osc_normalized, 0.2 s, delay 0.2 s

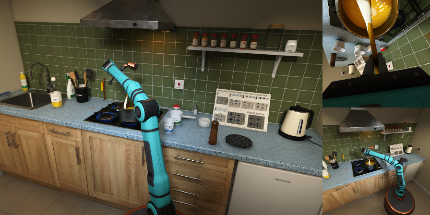R 412 598 289, 60 -30 -74, 44 90 -1, 13. Base. Camera -687 -526 720, 75 56 -36, 60 -80 3

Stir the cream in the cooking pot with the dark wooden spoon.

[0.138, 0.060, 0.014, 0.051, -0.102, -0.021, 1.00, 0.000, 0.000, 0.000]
